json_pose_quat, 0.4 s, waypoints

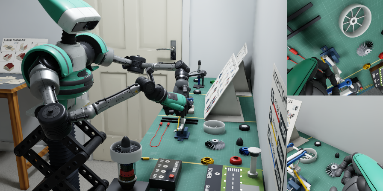R 561 -127 152, -1 50 -87, 97 22 12, 11, tips 17 28 107, 17 66 108, 6 44 74, -10 40 66, -21 39 60. L 562 58 152, 15 -99 1, 3 2 100, 0, tips 18 -36 106, 19 -55 108, 6 -45 62, -10 -43 56, -22 -42 51. Base. Camera 761 -1389 617, -25 92 -29, 97 25 -2
{"right": {"position": [0.561, -0.127, 0.152], "rotation": [0.160, -0.589, -0.766, -0.202], "gripper": 0.011, "thumb": [0.017, 0.028, 0.107], "index": [0.017, 0.066, 0.108], "middle": [0.006, 0.044, 0.074], "ring": [-0.010, 0.040, 0.066], "little": [-0.021, 0.039, 0.060]}, "left": {"position": [0.562, 0.058, 0.152], "rotation": [0.710, 0.700, 0.062, 0.043], "gripper": 0.000, "thumb": [0.018, -0.036, 0.106], "index": [0.019, -0.055, 0.108], "middle": [0.006, -0.045, 0.062], "ring": [-0.010, -0.043, 0.056], "little": [-0.022, -0.042, 0.051]}, "base": [0.000, 0.000, 0.000]}

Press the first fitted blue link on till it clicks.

{"right": {"index": [0.017, 0.066, 0.109]}, "left": {"position": [0.561, 0.050, 0.152], "rotation": [0.710, 0.694, 0.099, 0.061], "thumb": [0.019, -0.040, 0.103], "index": [0.020, -0.051, 0.106], "middle": [0.006, -0.044, 0.063], "ring": [-0.010, -0.042, 0.056]}}
